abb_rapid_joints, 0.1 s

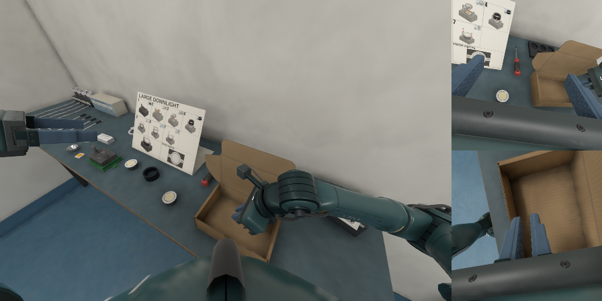R joints 48 39 -67 137 -129 81 25, 326 -34 955, 24 44 -87, 87 -49 0, 12. L joints 0 58 38 128 -78 76 -3, 393 303 1187, 63 -63 -44, -63 -76 18, 110. Torso joints 439. Base. Head 0 41. Camera 113 0 1375, 75 0 -66, 0 -100 0
T_ROB_R: MoveAbsJ [48.0,39.3,-67.1,137.0,-129.4,80.9,25.2], vmax, fine, tool0;
T_ROB_R: g_MoveTo 12.0;
T_ROB_L: MoveAbsJ [0.1,57.9,37.9,128.2,-78.2,76.4,-3.2], vmax, fine, tool0;
T_ROB_L: g_MoveTo 110.0;
Set_torso [438.8];
Set_base [0.0,0.0,0.0];
Set_head [0.1,41.3];

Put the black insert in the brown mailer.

T_ROB_R: MoveAbsJ [55.1,39.2,-61.1,136.2,-117.7,85.7,24.0], vmax, fine, tool0;
T_ROB_R: g_MoveTo 28.0;
Set_head [0.0,41.2];
